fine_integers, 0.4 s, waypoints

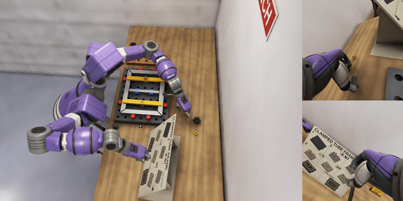R 350 -379 327, 0 0 -100, 100 0 0, 40, tips 15 19 124, 24 75 126, 7 75 126, -10 41 66. L 564 36 82, -1 0 -100, -73 69 1, 24, tips 17 -20 107, 16 -74 108, 6 -44 74, -10 -40 66. Base. Camera 486 -875 1529, -7 56 -82, 100 9 -2
34978,-37932,32659,-22212,-22178,53,4028,1473,1937,12422,2419,7470,12561,656,7460,12553,-984,4066,6551,56368,3587,8165,12359,-28776,-50,2364,1709,-2004,10695,1638,-7367,10786,609,-4369,7417,-972,-3995,6594,0,0,0

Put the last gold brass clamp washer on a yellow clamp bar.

34976,-37934,32623,-22200,-22172,34,4017,1459,1947,12421,2417,7472,12559,653,7480,12549,-988,4098,6530,64999,-5023,3092,15511,-27312,-4,2326,1706,-2011,10693,1648,-7380,10787,611,-4365,7365,-974,-4018,6553,5,10,0
